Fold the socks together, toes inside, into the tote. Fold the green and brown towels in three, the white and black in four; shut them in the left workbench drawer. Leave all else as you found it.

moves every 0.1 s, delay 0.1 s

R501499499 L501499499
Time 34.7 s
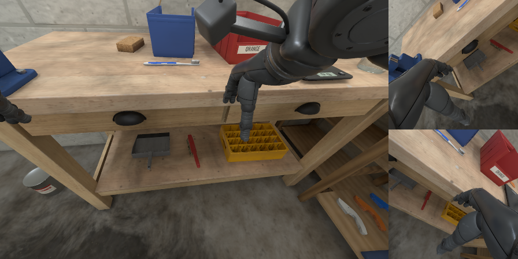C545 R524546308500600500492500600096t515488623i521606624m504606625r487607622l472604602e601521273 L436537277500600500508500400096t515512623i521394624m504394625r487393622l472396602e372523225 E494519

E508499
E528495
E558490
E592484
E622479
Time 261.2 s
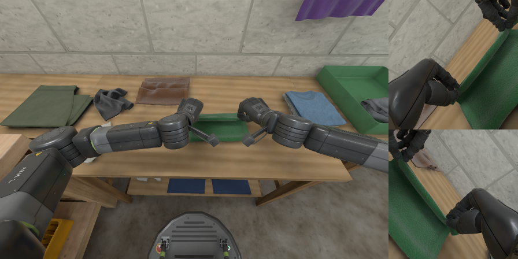C554 R546606343499590544462459583000t514540625i521552626m504551626r488547622l472549609e626565265 L501607343500590544463541416000t515461625i520446627m504446627r488453622l473451609e413583296 E500546

R500506493e490559477 L497507493501500501500
R502508493502500499500e483566472 L497508492502500501500
R501508493e475569469 L497508493
R504509492502501499500e468567465 L497509493502499500500
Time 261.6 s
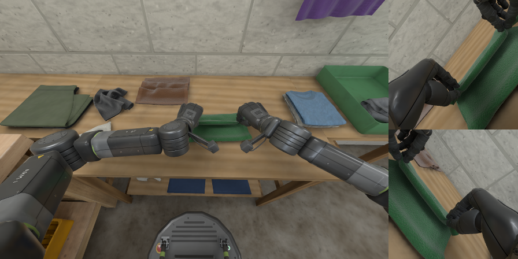C554 R546609340499589546461458582000t514540625i520552626m504551626r488547622l472549609e622585257 L501610340499589545463542417000t515461625i520446627m504446627r488453622l473451609e412585294 E500546

R504508493502501499500e463561467 L497509493
R505509494e462552469 L497508494
R504506496501501499500e474532480 L497504496501500501500
R504503498
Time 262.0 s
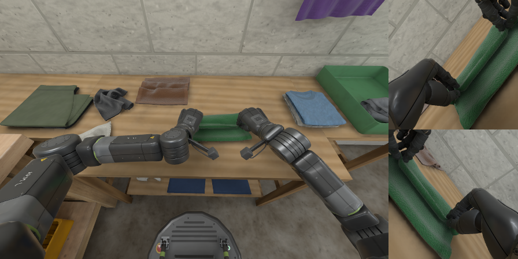C553 R546613338499588547462456581000t514540625i520552626m504551626r488547622l472549609e609609245 L501613338500589546463543418000t515461625i520446627m504446627r488453622l473451609e412588293 E500546

L496500500
Li499521491
hold
R502498499500501499500t504528487i499484493m500493496r500502500l500502500 L496499499t503474488i499518493m501509495r500498500l499498500
R502498498t502511494i500497498m500503498r499511501l499508501 L497499498t501490495i499505497m500499498r499492501l499494501
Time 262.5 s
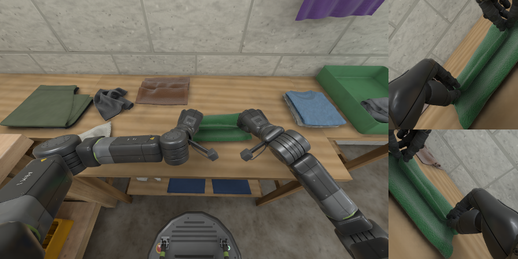C554 R547613338499588547462456581000t514540625i521552626m504551626r488547622l472549609e606612243 L501613338500588547462543418000t516461625i522446627m504446627r488453622l473451609e412588293 E500546

R502498497t501492498i501512500m500514499r500515500l499519501 L497499496t499508499i499490499m500488499r499482501l499483501
R502498496499501499500t501484500i500515500m501512499r500517500l500521500 L497499496499499500500t499515500i499485499m500488499r500484500l500481500
R502497495t500481501i500518499m500515500r501510499l501513499 L497498495t499518501i498485498m500486499r501490499
R500497495t500488501i500509499m500508500r500509500l501506499e505495501 L499497495t499511501i499491500m500493500r501492499l501493499
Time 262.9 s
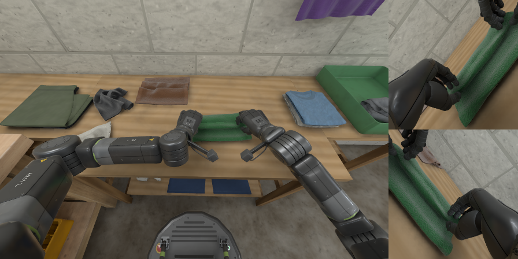C554 R547613337500589546462457582018t515531624i521564626m504563625r487563622l471568610e607612243 L500613337499589546463543417019t515469624i522435626m504435625r487437622l472434610e412589292 E500546

R499498495t500496500i500502499l501502499e507493501 L500498495t500504500i499498500l501496500
R499498495499500499500r500504500e507493502 L500498495499500500500
R499498495e505495501 L500498495t500499500i500501500
R500497496499500500500 L499498495
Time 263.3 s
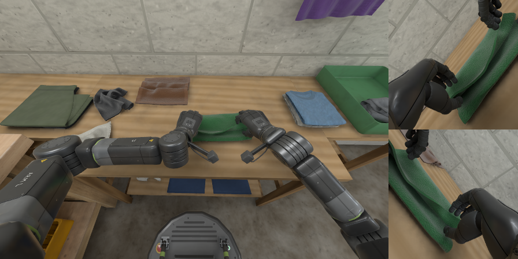C553 R547613335501589546462458583031t515524624i521570625m504570625r488569622l473571609e609610243 L500613335499589545463542417031t515476624i521431626m504430625r488431621l473428610e412589292 E500546

R499498495 L499498495
R499498495499500500500 L499499495499500500500
R499498495 L499498496
R499498495 L499498495
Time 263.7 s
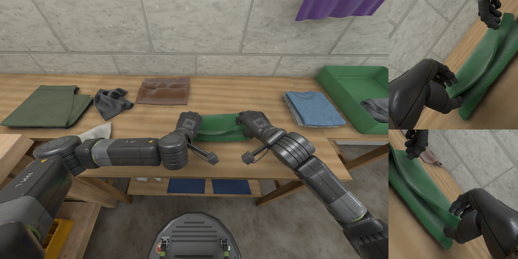C553 R547613334501590545462459583031t515524624i521569625m504570625r488570622l473571609e610609243 L500613334499590544463541417030t515476625i521431626m504430625r488430621l473428610e412589292 E500546

R499498496
L500499497
hold
L500499499
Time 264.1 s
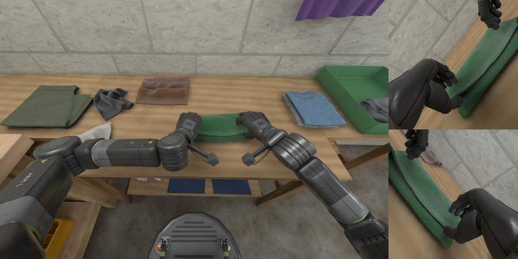C553 R547612333501590544462459583031t515524624i521569625m504570625r488570622l473571609e610609242 L500613333499590544463541416030t515476625i521431626m504430625r488430621l473428610e412589292 E500546

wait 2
R499492496498500500500 L499491496498500500500
R500484493495500500500 L499483492496500499500e502491507
R500475492492500501500e509483524 L499474492493500499500e503485510
R501471495490500501500e512475532 L499471495490500499500e503482511
